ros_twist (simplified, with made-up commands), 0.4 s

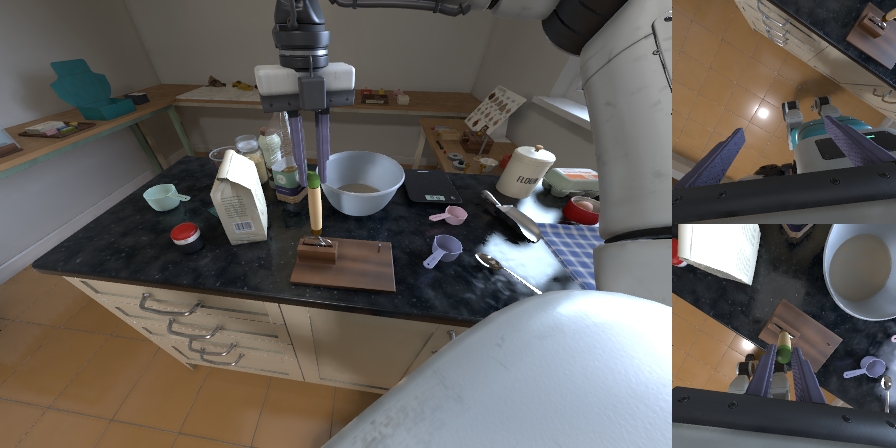R 470 -200 1142, 0 1 -100, -23 -97 -1, 25. L 250 174 1312, 0 0 -100, 0 -100 0, 128. Base. Head -32 42. Camera 141 -44 1350, 63 -39 -67, -53 -85 0

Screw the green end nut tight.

right_twist: {linear: {x: -0.001, y: 0.000, z: 0.000}, angular: {x: 0.00, y: 0.01, z: -2.09}}
right_gripper: {position: 0.000}
left_twist: {linear: {x: 0.000, y: 0.000, z: 0.000}, angular: {x: 0.00, y: 0.00, z: 0.00}}
left_gripper: {position: 0.128}
cmd_vel: {linear: {x: 0.000, y: 0.000}, angular: {z: 0.000}}
head: {pan: 0.00, tilt: 0.00}
